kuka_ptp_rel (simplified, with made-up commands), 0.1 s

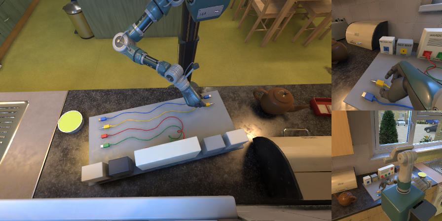R joints 18 59 -38 118 52 -38 58, 485 -113 63, 0 63 -78, 100 0 0, 17, tips 15 24 124, 15 70 126, 6 43 74, -10 40 66, -21 39 59. Torso joints 801. Base. Camera 850 -387 769, -45 9 -89, 23 97 -3

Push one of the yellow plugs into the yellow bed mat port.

PTP_REL {A1 0.25, A2 -0.71, A3 -0.26, A4 -0.51, A5 -0.34, A6 -0.16, A7 -0.14}
GRIP(17.4)
